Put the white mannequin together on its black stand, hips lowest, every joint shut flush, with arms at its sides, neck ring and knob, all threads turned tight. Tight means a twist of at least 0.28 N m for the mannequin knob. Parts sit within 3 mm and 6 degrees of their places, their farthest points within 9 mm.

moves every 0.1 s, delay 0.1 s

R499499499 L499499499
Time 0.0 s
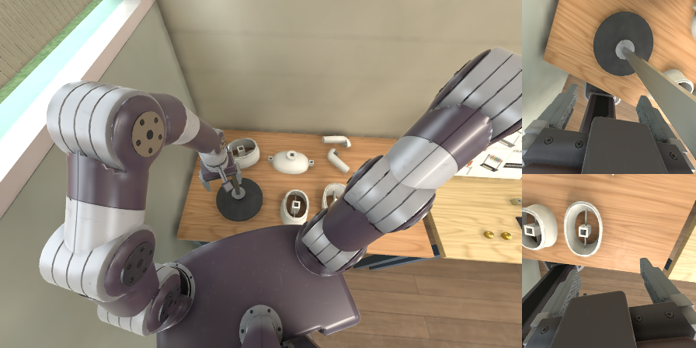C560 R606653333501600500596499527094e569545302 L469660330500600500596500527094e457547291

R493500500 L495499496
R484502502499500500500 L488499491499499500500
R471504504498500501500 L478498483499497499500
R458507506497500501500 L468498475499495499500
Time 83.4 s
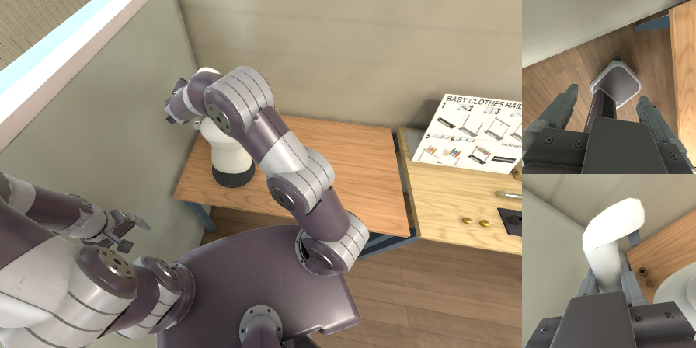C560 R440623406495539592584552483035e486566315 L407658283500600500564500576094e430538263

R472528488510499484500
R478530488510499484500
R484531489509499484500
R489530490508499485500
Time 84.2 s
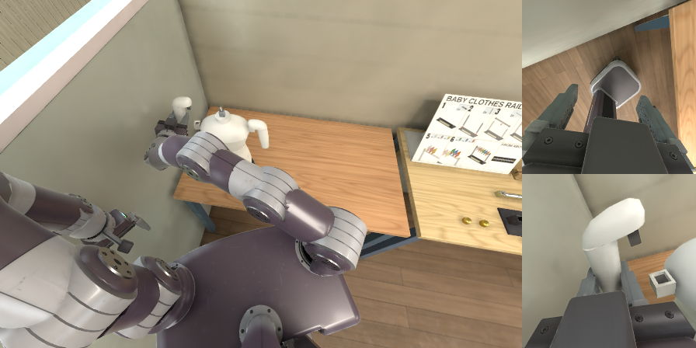C560 R424646398506517598598517491035e470596312 L407658283500600500564500576094e430538263

hold
R502499500500500500500
R502500499
R505505495500499502500
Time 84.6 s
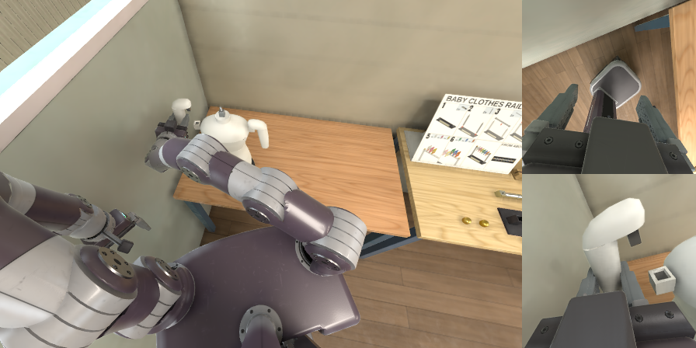C560 R425646397505517598598517492035e469596312 L407658283500600500564500576094e430538263

R509511490500499503500
R510515489500499503500
R509515490500499504500
R506513493
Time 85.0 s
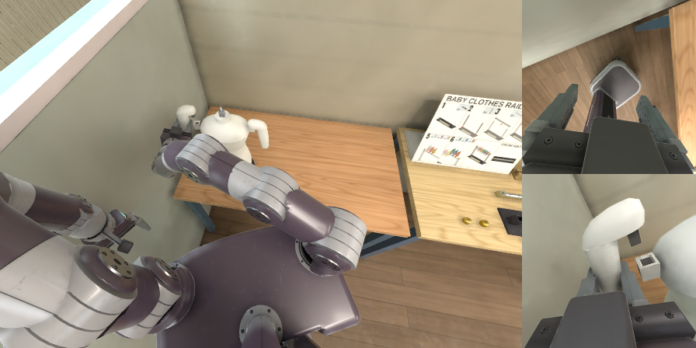C560 R428653393503517598597522494035e470595312 L407658283500600500564500576094e430538263

R504511497
R502510499
R501509499
R501508499
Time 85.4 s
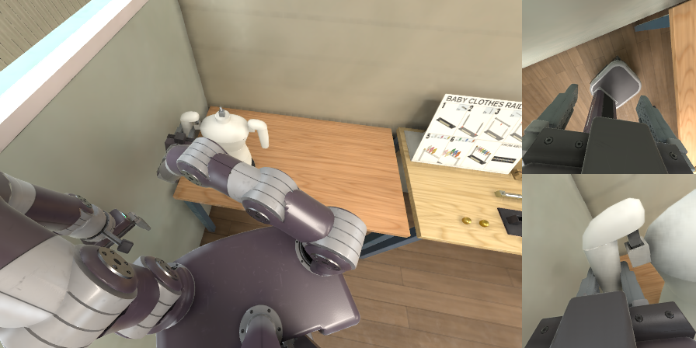C560 R428658393503517598597522493035e469598312 L407658283500600500564500576094e430538263

R501509499
R502509500499500501500
R502509500499500502500
R501509500499500502500
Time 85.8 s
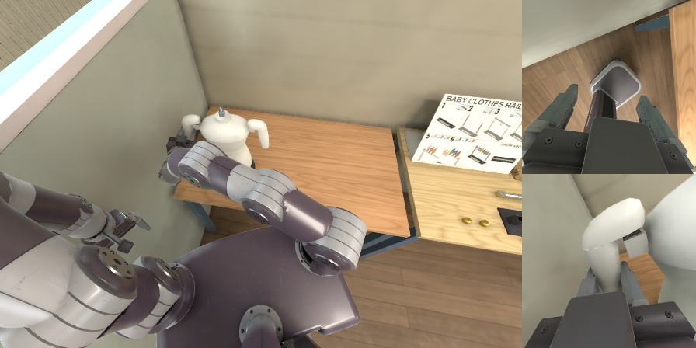C560 R428662393503518598597523493035e469602312 L407658283500600500564500576094e430538263

R501508500499500503500
R502508500499500503500
R502512499498500503500
hold
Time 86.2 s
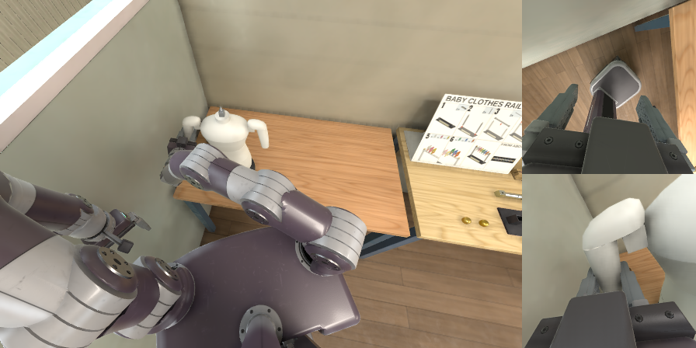C560 R428662394502517599597522494035e468604313 L406658283500600500564500576094e430538264

hold
hold
R502515500496501506500
R502518500496501507500
hold
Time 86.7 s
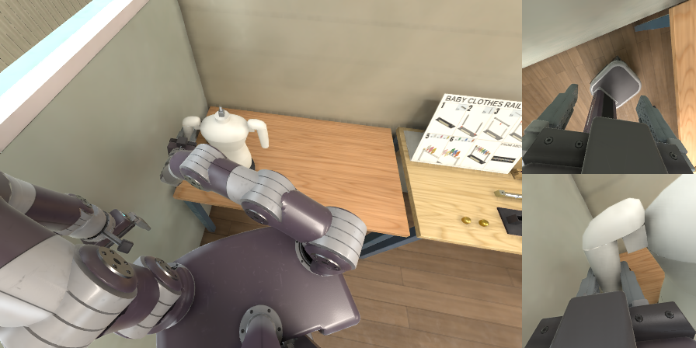C560 R427662394503517599597523494035e468604313 L406658283500600500564500576094e429538264

hold
hold
R502514500496500504500
R502509500497500503500
R501505500498500501500
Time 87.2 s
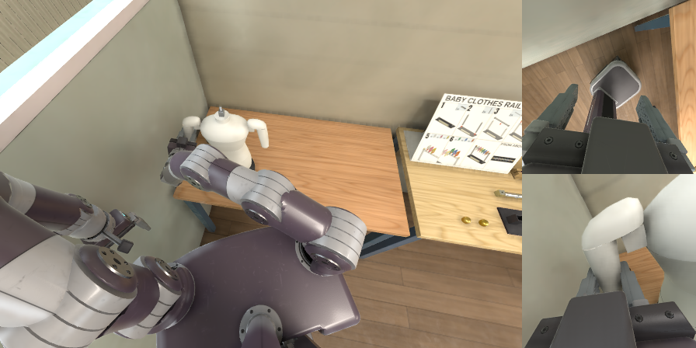C560 R428662394502517599597523494035e468604313 L406658283500600500564500576094e430538264

R501501499499500500513
R501500499499500500500
hold
hold
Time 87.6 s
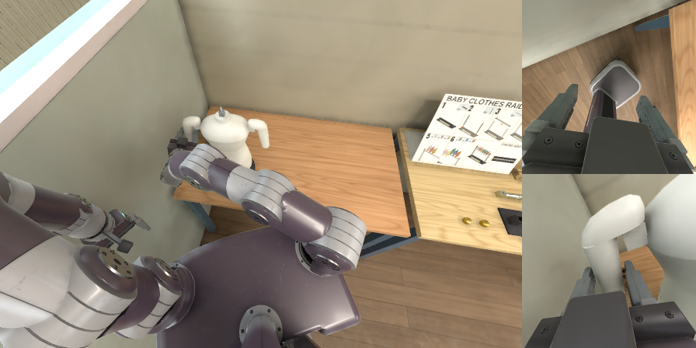C560 R428662393503517598597522494048e469603312 L407658283500600500564500576094e430538263

hold
hold
R501499499
R501498495
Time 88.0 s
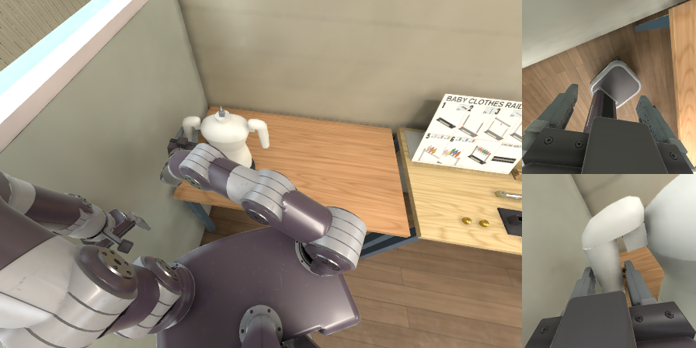C560 R428662393503517598597522493048e468603312 L407658283500600500564500576094e430538263

R501498488
R500497478
R500496469 L501498500
R502496464497499500500 L502495506501502501500
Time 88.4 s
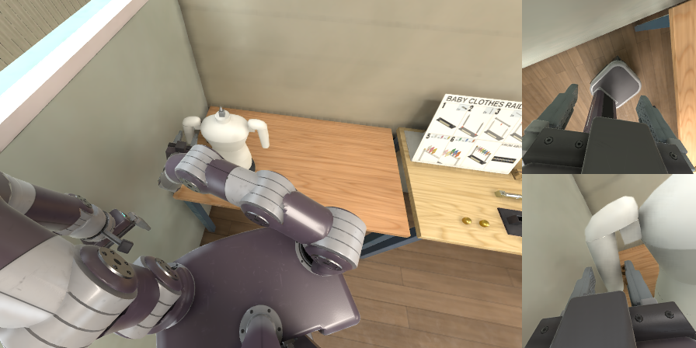C560 R428662384502517598597522494048e467599307 L407658283500600500564500576094e430538263

R506497463493498499500 L504490514502504501500
R518499463485494499500 L506483525504506502500
R530500463477491499500 L507478536505508503500
R543500467472488498500 L510472544507510503500
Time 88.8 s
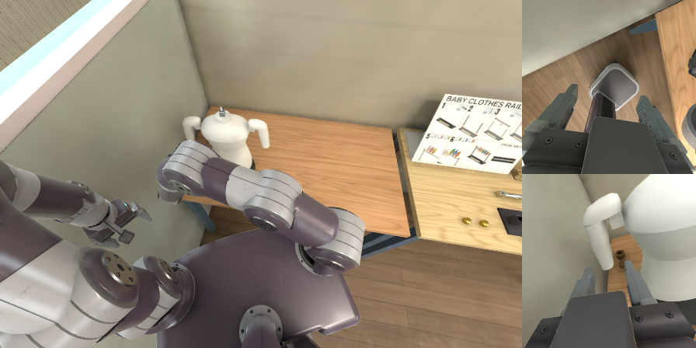C560 R436661366491542590598520500048e471580301 L409650296497600506572499569094e436536262

R551500473469487497500 L511468548508511504500
R557499478469487497500 L511466550510511504500
R560498482470487496500 L511465551511511504474
R562497485473488495500 L511464551512510505500
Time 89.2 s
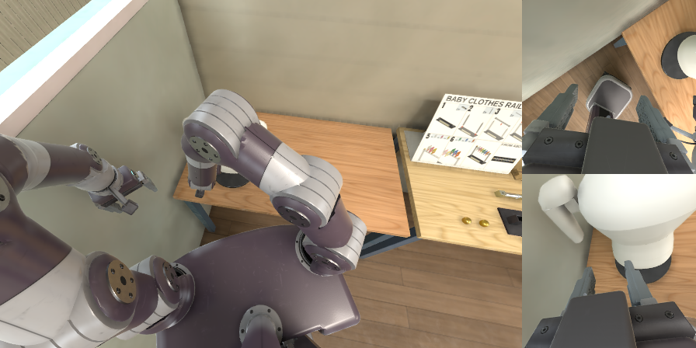C560 R460661358478576561598517513048e492556304 L413635317492598520583495556073e441534260

R563495486476490495500 L512463550513510506500
R564494487477491494500 L513462549513510506500
R564493487478492493500 L513462548513510506500
R564493488480492492500 L512465544512509505500
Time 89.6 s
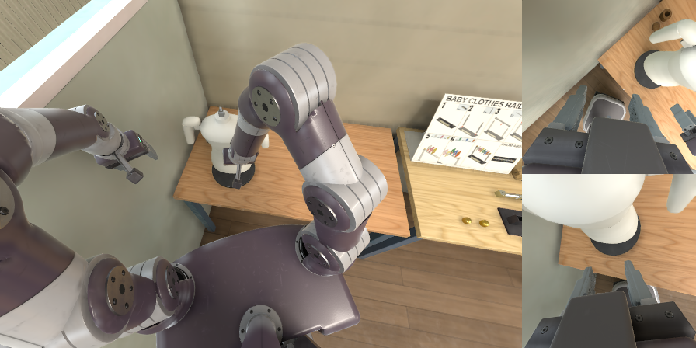C560 R486657353479593531597514521048e514544307 L418620338488591538590494543068e443533259

R564493488481493490500 L510469538511508504500
R561495489483494487500 L507477529508506504500
R556495490487495486500 L505484519506504503500
R543495492491497489500 L503492508
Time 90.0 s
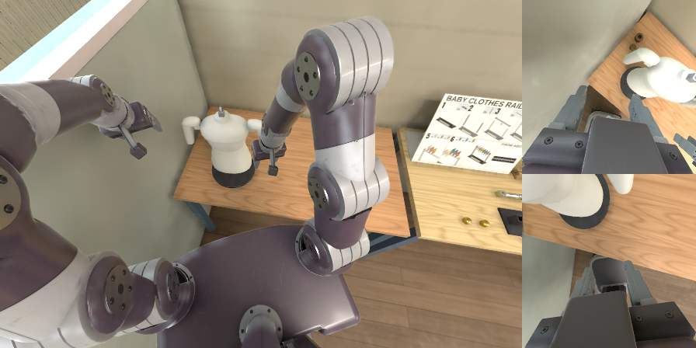C560 R508655349492599510596505527048e525539308 L420612349487587548593495535068e444533260

R529495495494498492500 L501497501
R515496497497499495500
hold
hold
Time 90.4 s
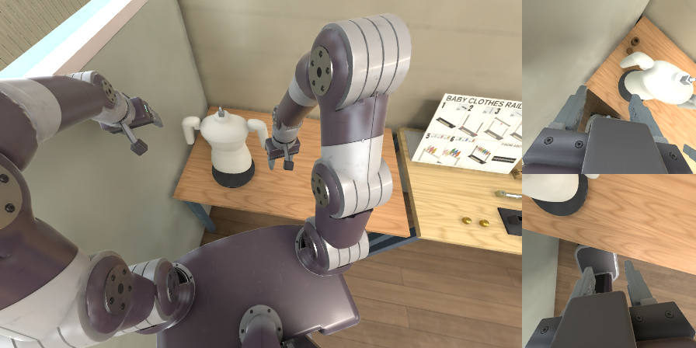C560 R516654348499600504596500529048e527539308 L420611349487586549594495535068e444533260

hold
hold
hold
B503500497
B512502488
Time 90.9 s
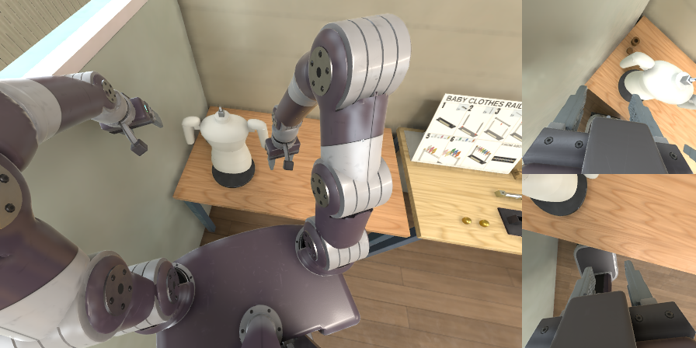C560 R516654348499600504596500529048e527539309 L420611350487586549594495535068e444533261

B524504476
R499501503499500500500 B536505464
R498502505 B546506453
B555507445
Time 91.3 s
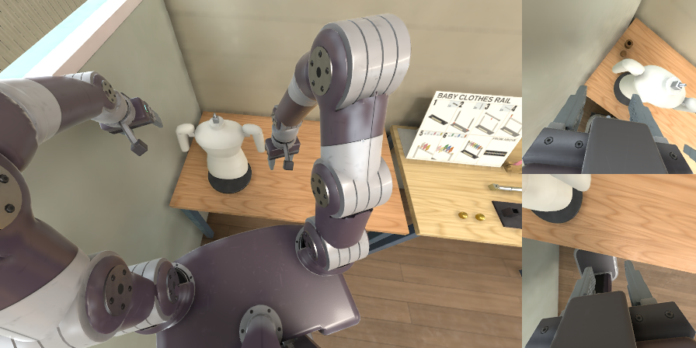C560 R516654349499600504596500529048e527539312 L420611350487586549594495535068e443533266

B560507440
B562507438
B561506438
B557506442
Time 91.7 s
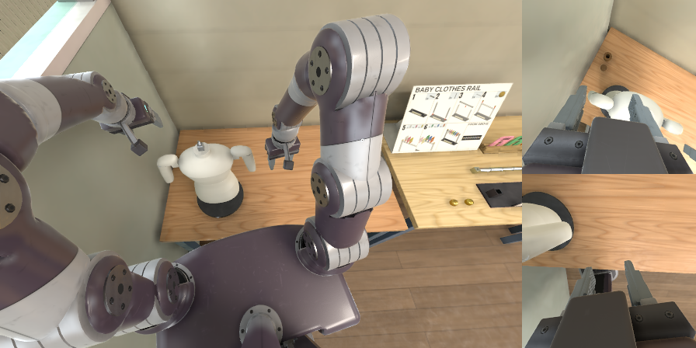C560 R516654348499600504596500529048e528539311 L421611349487586549594495535068e443533265

B551506448
B542505457
B532504467
B519503480
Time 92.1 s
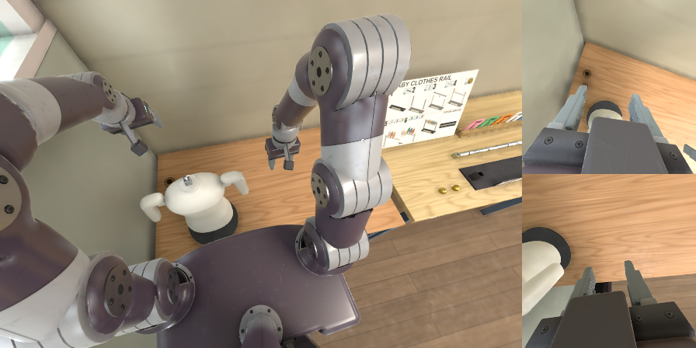C560 R516654347499600503596500529048e528539307 L421611349487587548594495535068e444532260

B507501492
hold
hold
hold
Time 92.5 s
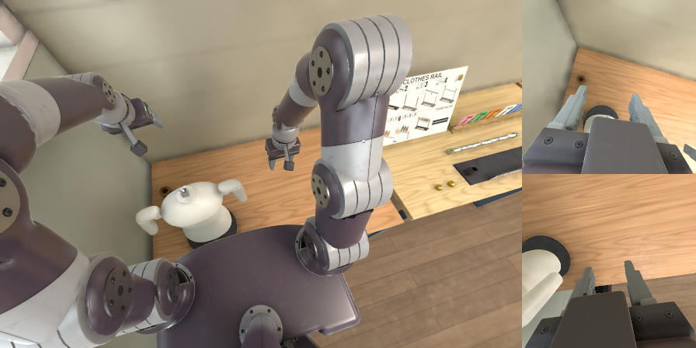C560 R516654348499600504596500529048e527539309 L421611349487586549594495535068e444532260

hold
hold
hold
hold
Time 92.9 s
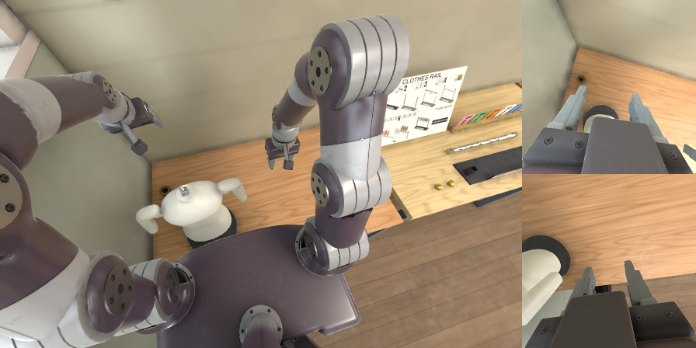C560 R516654348499600504596500529048e527539308 L420611349487586549594495535068e444533260

L500500498
L497508500498499499500
L494519501495498499500
L489533502492497498500
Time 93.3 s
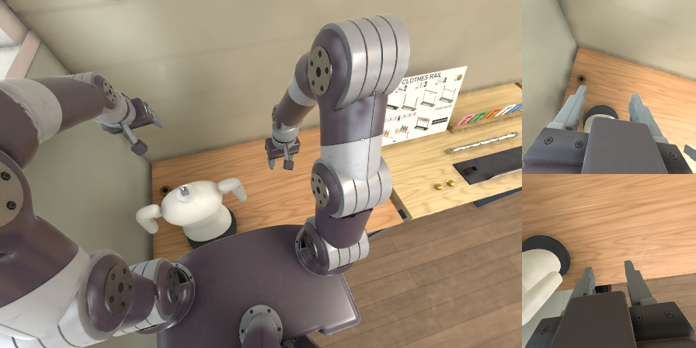C560 R516654348499600504596500529048e527539309 L419614350487588547593495536068e443533264

L485544502489497497500
L483550501488496496500
L482552501488496496500
L483552501489496497500
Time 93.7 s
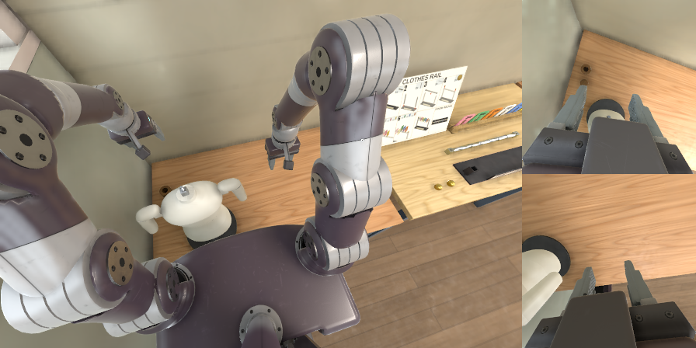C560 R516654348499600504596500529048e527539308 L412636351490595528591497542068e436540281

L483552501490496497500
L483552502492496497500
L482553502492496497500
L482552502493496498500
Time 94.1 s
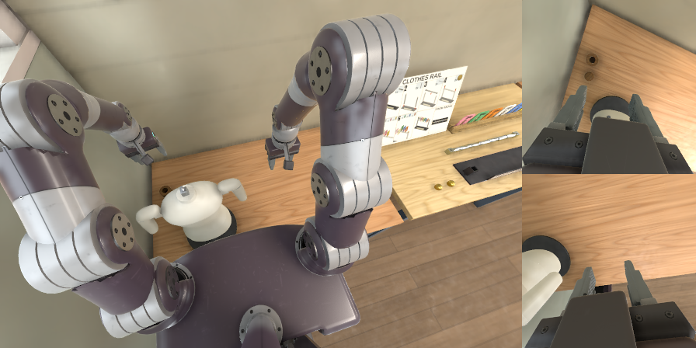C560 R516654348499600504596500529048e527539308 L405657352494599515588498547068e426554298

L483552502494496498500
L483552501495497498500
L483552501495497498500
L483552502496496499500
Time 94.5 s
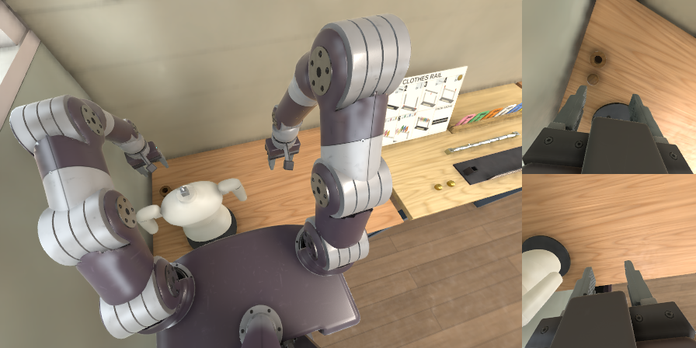C560 R516654348499600504596500529048e528539308 L397683353498600504585500552068e417572310

L483552502497496499500
L484550502499497499500
L486546502500497499500
L489536501500497500500
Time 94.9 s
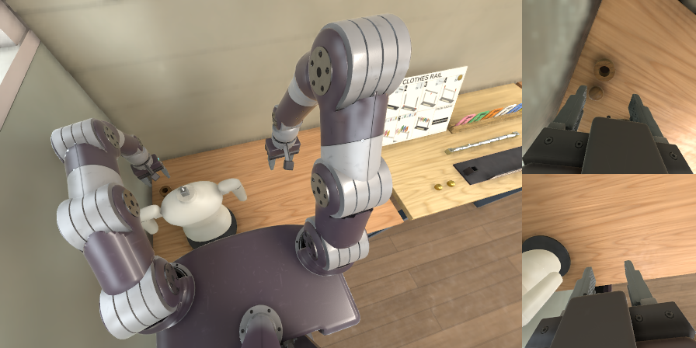C560 R516654347499600504596500529048e528539308 L390705354500600500582500557068e411593315

L493525501
L497512500
hold
L500498500
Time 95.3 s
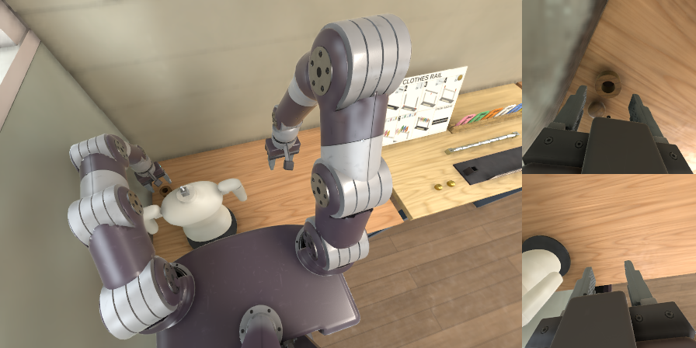C560 R516654347499600504596500529048e528539308 L388712354500600500582500558068e409600316

hold
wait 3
L501498500
hold
hold
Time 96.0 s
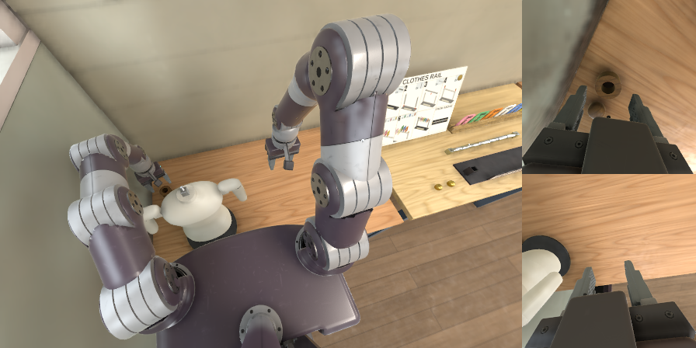C560 R516654348499600504596500529048e528539308 L388711354500600500582500558068e409600316

hold
L501506497
L501514496
L501520496
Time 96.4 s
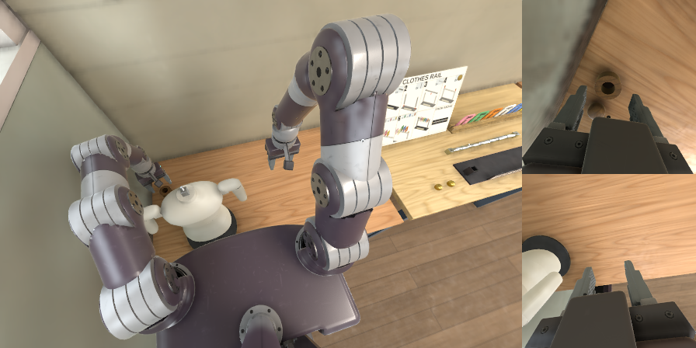C560 R516654348499600504596500529048e528539308 L388715354500600500582500558068e409602316

L501523497
L501522499
L501518499
L501514499
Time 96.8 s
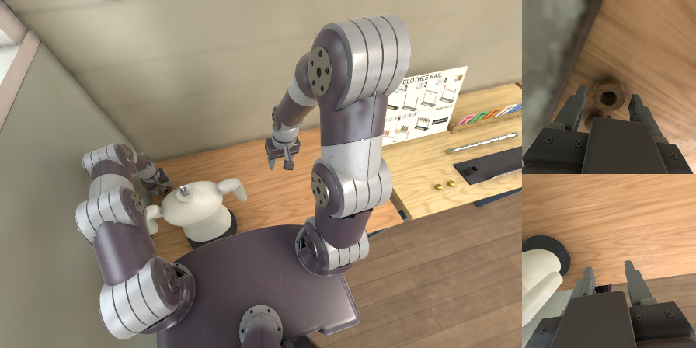C560 R516654347499600504596500529048e528539308 L388724353500600500582500558068e409611316

L501510499
L500505500
hold
hold
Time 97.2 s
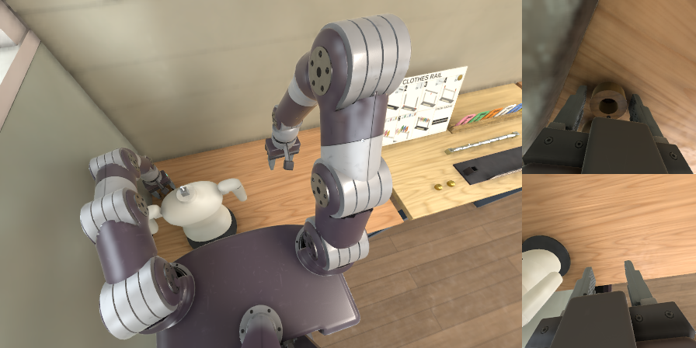C560 R516654347499600504596500529048e528539308 L388727353500600500582500558068e409615316

L501498499500500500472
hold
hold
hold
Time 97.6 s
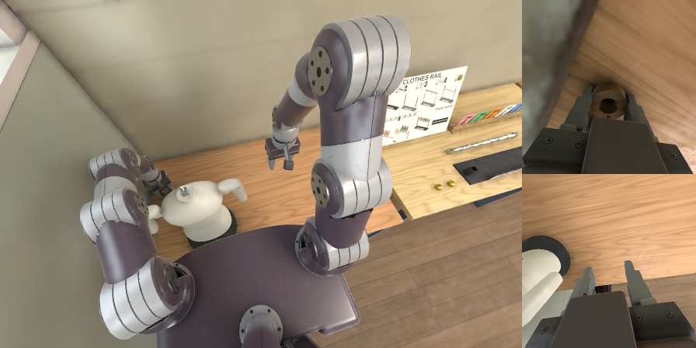C560 R516654347499600504596500529048e528539308 L388727353500600500582500558050e409614316

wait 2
L500491499
L500481500
L502470501
L504463503
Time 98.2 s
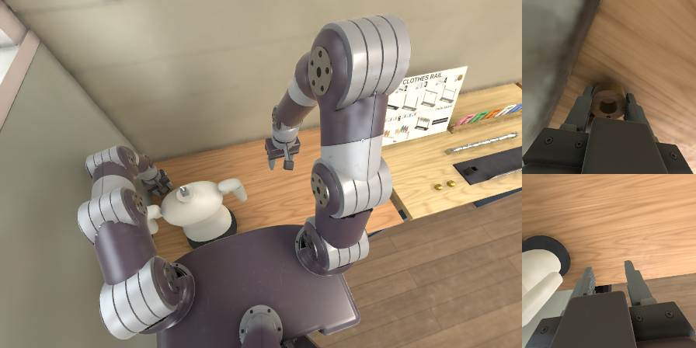C560 R516654347499600504596500529048e528539308 L388722353500600500582500558050e409607316

L505456507
L507452511
L508452513
L507455512
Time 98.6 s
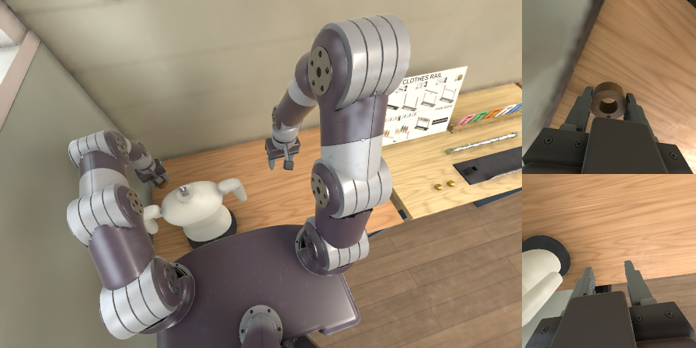C560 R516654347499600504596500529048e528539308 L391703357500600500582500558050e412592316

L505464510
L504475507
L502487503
L501496500
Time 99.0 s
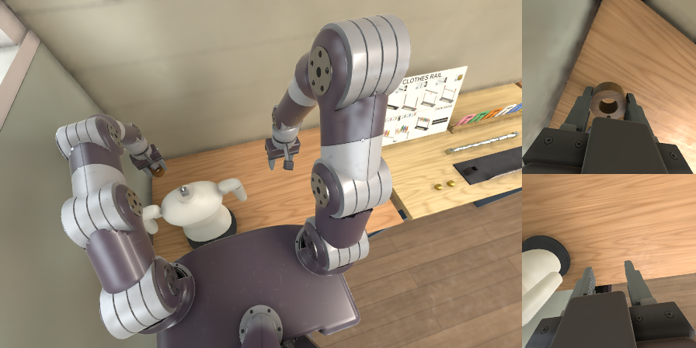C560 R516654348499600504596500529048e528539308 L392690361500600500582500558050e414585315

hold
hold
L501498499
R501496499e500497501 L501495499e499496501
R501490499e500491501 L500489500e499491502
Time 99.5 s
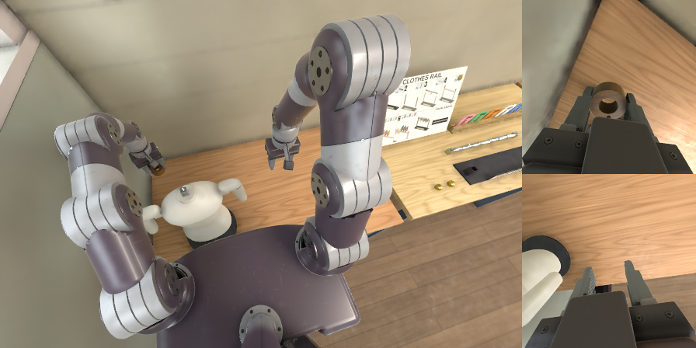C560 R516654347499600504596500529048e528539308 L393689361500600500582500558050e414585315

R500483499e500484501 L500483499e499485501
R500477499e500480500 L501477499e500480500
R501472499e501477497 L501472499e501476499
R501475499e500478499 L500474499e500478500
